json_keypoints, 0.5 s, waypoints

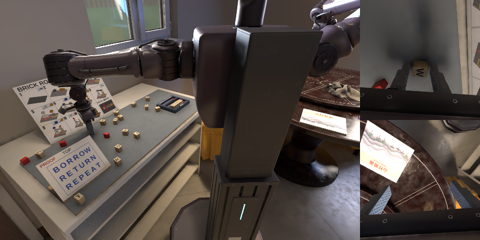R 399 -465 280, 0 0 -100, 0 100 0, 110. L 281 644 37, 0 1 -100, 81 59 0, 38. Base. Camera -506 201 582, 84 -2 -53, -3 -100 -1
{"right": {"points": [398.8, -465.2, 399.5, 398.5, -530.2, 279.5, 398.5, -400.2, 279.5]}, "left": {"points": [281.5, 642.8, 157.3, 304.6, 660.7, 37.4, 258.0, 626.4, 37.3]}, "base": [0.0, 0.0, 0.000]}

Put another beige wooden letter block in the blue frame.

{"right": {"points": [398.6, -466.2, 399.2, 398.5, -531.0, 279.1, 398.5, -401.0, 279.3]}, "left": {"points": [281.8, 643.3, 157.3, 289.2, 649.6, 37.3, 273.2, 637.6, 37.3]}, "base": [0.0, -0.1, 0.000]}
